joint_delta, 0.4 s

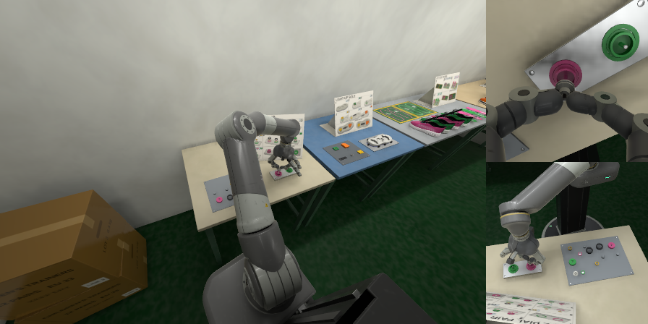R joints 8 54 -57 91 29 74 36, 478 -428 68, 0 0 -100, -70 -71 0, 3, tips 0 -16 158, 30 115 164, 0 10 160, -30 115 165. Torso joints 724. Camera 10 114 777, 62 -37 -70, -52 -86 0

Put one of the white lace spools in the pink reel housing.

R504511509504516484499498t500502499i500501499m500497498r500500500
